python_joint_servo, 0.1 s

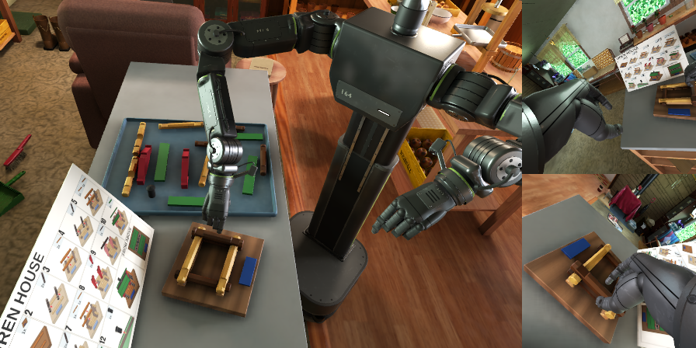R joints 88 38 -121 94 53 -27 48, 569 -123 93, 1 0 -100, 82 58 1, 14, tips 13 21 104, 13 58 105, 5 36 62, -8 34 55, -18 33 50. L joints 130 75 -120 124 80 -43 39, 510 220 375, 19 -21 -96, -91 32 -25, 18, tips 13 -18 104, 13 -61 105, 5 -37 62, -8 -34 56, -18 -33 50. Torso joints 846. Base. Camera 960 242 861, -57 -39 -72, -64 76 11
right.servo_j([1.544, 0.655, -2.106, 1.638, 0.929, -0.474, 0.830])
right.gripper.move(0.014)
right.move_thumb(0.013, 0.021, 0.104)
right.move_index(0.013, 0.058, 0.105)
right.move_middle(0.005, 0.036, 0.062)
right.move_ring(-0.008, 0.034, 0.055)
right.move_little(-0.018, 0.033, 0.050)
left.servo_j([2.269, 1.302, -2.102, 2.164, 1.393, -0.747, 0.688])
left.gripper.move(0.018)
left.move_thumb(0.013, -0.018, 0.104)
left.move_index(0.013, -0.061, 0.105)
left.move_middle(0.005, -0.037, 0.062)
left.move_ring(-0.008, -0.034, 0.056)
left.move_little(-0.018, -0.033, 0.050)
torso.move(0.846)
base.move(0.000, 0.000, 0.000)

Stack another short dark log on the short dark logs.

right.servo_j([1.680, 0.804, -2.212, 1.840, 1.051, -0.358, 0.576])
right.gripper.move(0.010)
right.move_thumb(0.013, 0.022, 0.104)
right.move_ring(-0.008, 0.033, 0.055)
left.servo_j([2.269, 1.302, -2.103, 2.164, 1.392, -0.747, 0.689])
left.move_thumb(0.013, -0.019, 0.104)
left.move_index(0.012, -0.061, 0.105)
